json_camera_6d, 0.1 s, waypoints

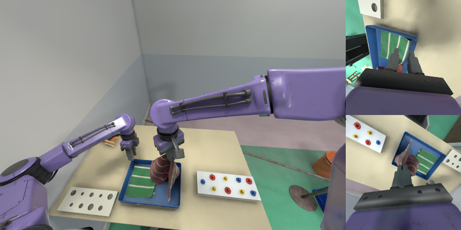R -7 163 451, 6 81 59, -85 35 -40, 2. L -223 224 633, 1 91 42, 8 -42 90, 26. Base. Head 3 44. Camera 1537, 0 -72 -70
{"right": {"position": [-0.007, 0.163, 0.451], "rotation": [0.526, 0.475, -0.706, -0.849, 0.348, -0.398], "gripper": 0.002}, "left": {"position": [-0.223, 0.224, 0.633], "rotation": [-0.997, -0.027, 0.076, 0.080, -0.419, 0.904], "gripper": 0.026}, "base": [0.000, 0.000, 0.000], "head": [0.053, 0.769]}

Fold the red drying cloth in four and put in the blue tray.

{"right": {"position": [-0.007, 0.159, 0.446], "rotation": [0.562, 0.438, -0.701, -0.821, 0.396, -0.411], "gripper": 0.000}, "left": {"position": [-0.223, 0.224, 0.633], "rotation": [-0.997, -0.028, 0.076, 0.081, -0.419, 0.904], "gripper": 0.026}, "base": [0.000, 0.000, -0.001], "head": [0.064, 0.770]}
